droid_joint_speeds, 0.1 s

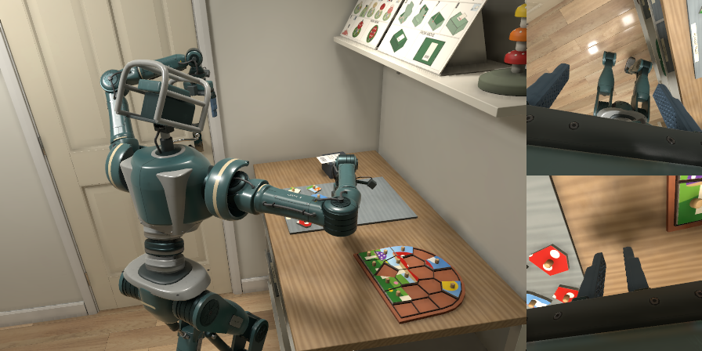R joints 115 93 -114 114 -91 92 68, 339 -450 83, -1 -1 -100, -73 -69 1, 24. L joints 153 31 -120 90 -39 99 -131, 386 158 388, 0 0 -100, 0 -100 0, 110. Torso joints 358. Base. Camera -760 -851 834, 75 49 -44, 52 -85 -7

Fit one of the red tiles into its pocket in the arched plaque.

[-0.23, -0.73, -0.02, -0.13, 0.15, -0.34, 0.54, 0.78, 0.00, 0.00, 0.00, 0.00, 0.00, 0.00, 0.00, 0.00, 0.000, 0.000, 0.000, 0.00]
